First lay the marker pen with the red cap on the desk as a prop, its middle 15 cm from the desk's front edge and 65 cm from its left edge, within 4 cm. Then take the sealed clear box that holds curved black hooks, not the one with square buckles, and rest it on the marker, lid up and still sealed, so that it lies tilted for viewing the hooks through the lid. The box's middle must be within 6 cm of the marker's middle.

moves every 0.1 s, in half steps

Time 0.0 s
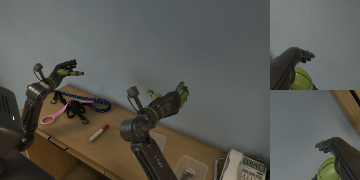C532 R534598406507513599595469497096t515488623i521606624m504606625r487607622l472604602e542661330 L442615472588496548548505412096t515512623i521394624m504394625r487393622l472396602e381688426

R498498499 L498498499
R498494499 L498494499
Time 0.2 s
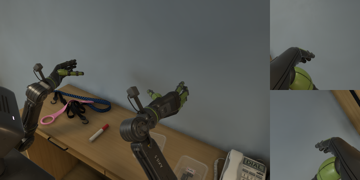C532 R534597406507513599595470497096t515488623i521606624m504606625r487607622l472604602e542661330 L442615472588496548548505412096t515512623i521394624m504394625r487393622l472396602e381688426

R498486499e500490500 L498486499e500490500
R498476499e501478498 L498476499e499478497
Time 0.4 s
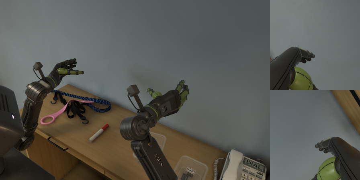C532 R534596406507513599595470497096t515488623i521606624m504606625r487607622l472604602e542660331 L442613472588496548548505412096t515512623i521394624m504394625r487393622l472396602e382687427

R498466496e499468497 L498466496e498468499
R498458496e500462500 L498458496e500460500
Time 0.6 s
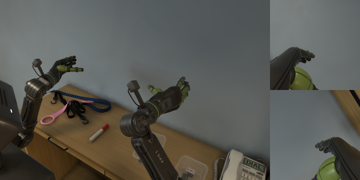C532 R534592406507513599595470497096t515488623i521606624m504606625r487607622l472604602e542656330 L442609472588496548548505412096t515512623i521394624m504394625r487393622l472396602e381683427

R498448499e500452504 L498448499e504452505
R498446499e501452506 L498448499e506452506
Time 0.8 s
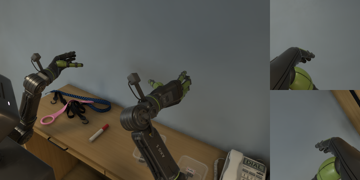C532 R534586406507513599595469497096t515488623i521606624m504606625r487607622l472604602e542651331 L442603472588496548548505412096t515512623i521394624m504394625r487393622l472396602e382678427

R498454499e501458503 L498454499e503458502
R498458499e500462500 L498458499e500460500
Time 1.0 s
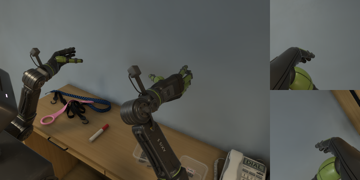C532 R534581406507513599595470497096t515488623i521606624m504606625r487607622l472604602e542646331 L442598472588496548548505412096t515512623i521394624m504394625r487393622l472396602e382673428

R498458499e500462500 L498458499e498460499
R497456498e500460500 L498458499e498460499
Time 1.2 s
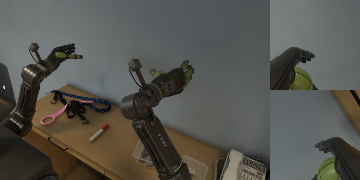C532 R534576406507513599595470497096t515488623i521606624m504606625r487607622l472604602e542641332 L443594472588496548548505412096t515512623i521394624m504394625r487393622l472396602e382669428

R497458498e501460498 L497456498e500460500
R498460499e499462497 L497458498e498462499
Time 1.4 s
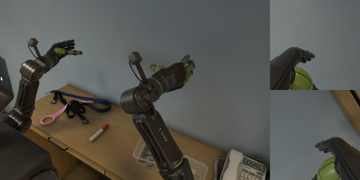C532 R534572406507513599595470497096t515488623i521606624m504606625r487607622l472604602e542637331 L442589472588496548548505412096t515512623i521394624m504394625r487393622l472396602e382664428

R499458497e499460497 L499458497e498460499
R499456497e500460500 L499458497e498460499
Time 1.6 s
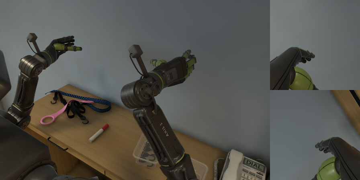C532 R534567406507513599595470497096t515488623i521606624m504606625r487607622l472604602e542632331 L443585472588496548548505412096t515512623i521394624m504394625r487393622l472396602e382659427

R497458498e500460500 L498458499e500460500
R497458498e500460500 L497458498e500462500
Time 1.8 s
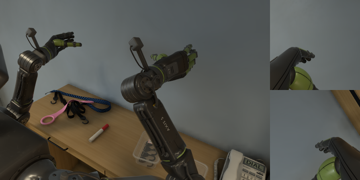C532 R534563406507513599595470497096t515488623i521606624m504606625r487607622l472604602e542628331 L443580472588496548548505412096t515512623i521394624m504394625r487393622l472396602e382655427

R498456499e500460500 L497456498e502460501
R499456497e500460500 L498456499e502460501
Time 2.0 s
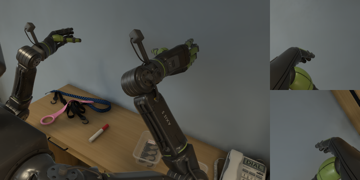C532 R534558406507513599595470497096t515488623i521606624m504606625r487607622l472604602e542623331 L442575472588496548548505412096t515512623i521394624m504394625r487393622l472396602e382650428

R497458498e500462500 L498458499e500462500
R497460498e498464499 L499462497e499464497
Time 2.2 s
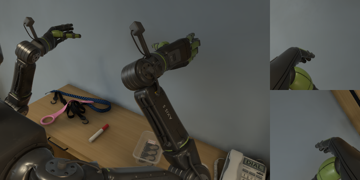C532 R534554406507513599595470497096t515488623i521606624m504606625r487607622l472604602e542619331 L443571472588496548548505412096t515512623i521394624m504394625r487393622l472396602e382646428

R498460499e499464497 L498462496e498462496
R498466499e500466493 L497466498e494466494
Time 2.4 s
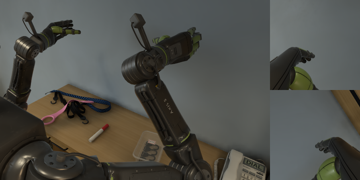C532 R534550406507513599595470497096t515488623i521606624m504606625r487607622l472604602e542614331 L442567472588496548548505412096t515512623i521394624m504394625r487393622l472396602e382642427

R498474496e500474493 L498474499e494474494
R498486496e499488497 L498486499e498486496
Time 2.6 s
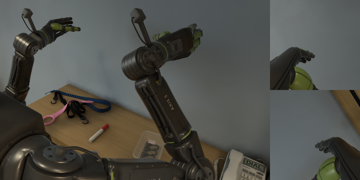C532 R534548406507513599595470497096t515488623i521606624m504606625r487607622l472604602e542611330 L443565472588496548548505412096t515512623i521394624m504394625r487393622l472396602e381639427

hold
hold
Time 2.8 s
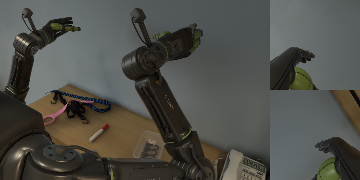C532 R534548406507513599595470497096t515488623i521606624m504606625r487607622l472604602e542611330 L443565472588496548548505412096t515512623i521394624m504394625r487393622l472396602e381638426

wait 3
R498496499 Lm500501500
Li498500500m500515500r500508501l500501501
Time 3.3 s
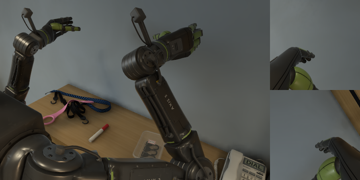C532 R534548406507513599595470497096t515488623i521606624m504606625r487607622l472604602e542611330 L442565472588496548548505412096t515512623i521394624m504394625r487393622l472396602e381638426

Li496500500m500547485r500538496l502520507
Li495500500m501556465r502563471l505552499
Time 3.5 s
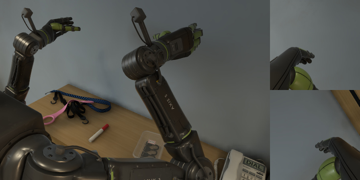C532 R534548406507513599595470497096t515488623i521606624m504606625r487607622l472604602e542611330 L442565472588496548548505412094t515512623i519394624m504412624r487405623l472400605e381638426

Lm502543453r502555450l507563472
Li498500500m502519463r502529451l505543452
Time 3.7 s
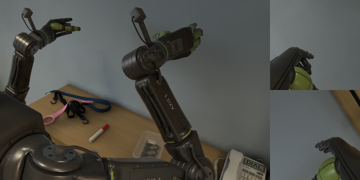C532 R534548406507513599595470497096t515488623i521606624m504606625r487607622l472604602e542611330 L442565472588496548548505412074t515512623i516395624m505451593r489454596l476446602e381638426

Lr501506471
Ll500500480
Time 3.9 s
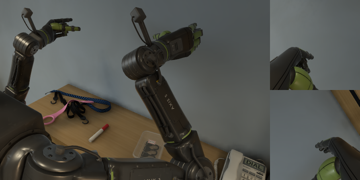C532 R534548406507513599595470497096t515488623i521606624m504606625r487607622l472604602e542611330 L442565472588496548548505412072t515512623i516395624m506456576r489460570l478462565e381638426

Lr501499497
L502508497499500502500t500489501i499511501m500500499l501500498
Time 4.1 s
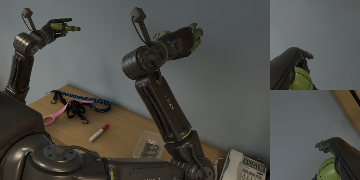C532 R534548406507513599595470497096t515488623i521606624m504606625r487607622l472604602e542611330 L442565472588496548548505412072t515512623i516395624m506456575r490460567l478461561e381638426

L508528495497498505500r500500499
L514552492495496508500t500486501i500513501
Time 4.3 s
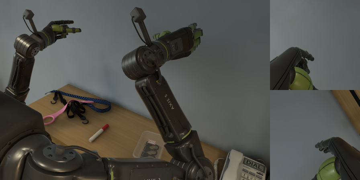C532 R534548406507513599595470497096t515488623i521606624m504606625r487607622l472604602e542611330 L443568472588498548548505413059t515504624i515404625m506456574r490460567l479461560e381640425

L521572489491496514500t500488500i500513500e492530471
L523584486489496514500t500487500i500513500e488532466
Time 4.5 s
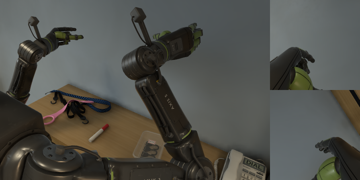C532 R534548406507513599595470497096t515488623i521606624m504606625r487607622l472604602e542611330 L446576471587504549549505413049t515497624i515410625m506456574r490460566l479461560e381643422

L522592481488496516500t500494500i500505500e488536462
L518594476488496516500t501477498i502520498m500500498r500499498l500500498e490536460
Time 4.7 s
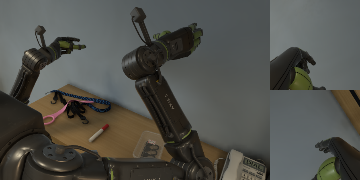C532 R535548406507513599595470497096t515488623i521606624m504606625r487607622l472604602e542611330 L448587469586511551550504414039t515490624i515417625m506456574r490460566l479461560e379647418

L515592472489494517500t500495500i500506500m500500499r500500499l500500499e491534459
L512590465489494517500t501477496i502524495m500500498r500500498l500500498e489532458
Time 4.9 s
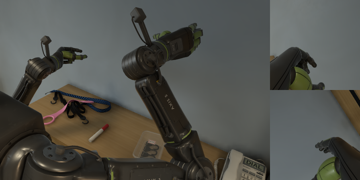C532 R534548406507513599595470497096t515488623i521606624m504606625r487607622l472604602e542611330 L450598466583519552552504415022t516479624i516428625m506456573r490460565l479461559e378651413

L509590463488496516500t500507501i499492501m500500501r500500501l500500501e487530456
L507590462488496516500e487528454
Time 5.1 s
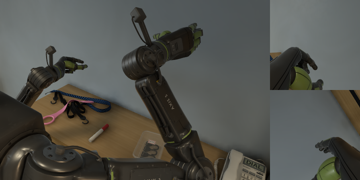C532 R535548406507513599595470497096t515488623i521606624m504606625r487607622l472604602e542611330 L451608462581526552553503415013t516474623i516435623m506456573r490460565l479461558e376655408

L505588458488496516500e485526453
L503588454490496515500t499506500m500500501e480524449
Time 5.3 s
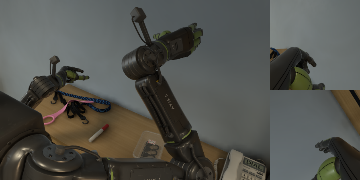C532 R535547406507513599595470497096t515488623i521606624m504606625r487607622l472604602e542611330 L452616458579532552554503416029t516483625i515423626m506456574r490460566l479461559e374658402

L499586452491496514500e478524448
L496586450490496512500e478522448
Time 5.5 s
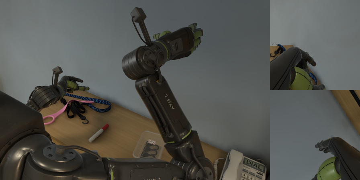C532 R535548406507513599595470497096t515488623i521606624m504606625r487607622l472604602e542611330 L452626453576538552555503417033t515486625i515420626m506456574r490460566l479461560e372660397

L494584449490496512500e478518448
L494584446491496514500e478514448
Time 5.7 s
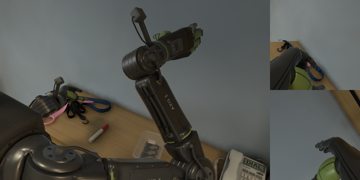C532 R535548406507513599595470497096t515488623i521606624m504606625r487607622l472604602e542611330 L451639446573545552557503418033t515487624i515420626m506456574r490460566l479461560e369662391

L492582445491496514500e477512450
L491582443490496512500e479510451
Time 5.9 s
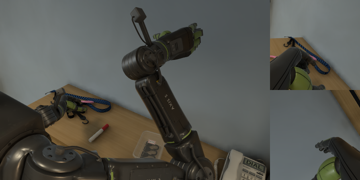C532 R535548406507513599595470497096t515488623i521606624m504606625r487607622l472604602e542611330 L450648440569550552558503419033t515487624i515420626m506456574r490460566l479461560e366664385

L490578441490496512500e482508451
L489576443490496512500e482504453
